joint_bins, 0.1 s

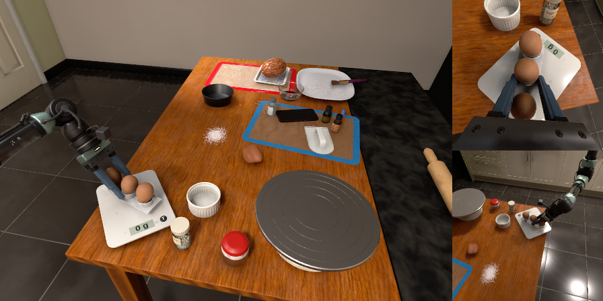R joints -62 6 34 91 -39 -92 -96, 442 60 54, 31 -50 -81, -85 -52 0, 40. Torso joints 677. Camera 399 -504 606, 41 65 -64, 85 -53 0

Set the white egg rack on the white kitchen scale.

128 128 128 128 128 128 128 109 128
